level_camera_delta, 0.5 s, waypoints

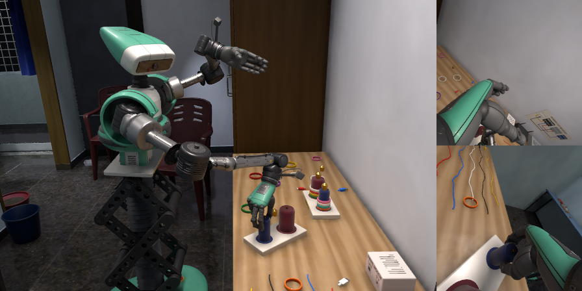R 133 656 1054, 1 100 0, -64 0 -77, 35, tips 15 22 124, 24 72 126, 6 72 125, -10 43 56, -22 41 51. L 118 131 1290, 46 20 -86, -82 -26 -50, 96, tips 15 12 123, 21 -106 124, 4 -106 125, -13 -107 122, -28 -104 102. Base. Camera 742, -1 33 94, 100 4 0

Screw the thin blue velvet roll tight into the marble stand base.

R500499500500501500505t500497500i500503500m500503500r500500500l501499500 L500500500t500500500 B500500500
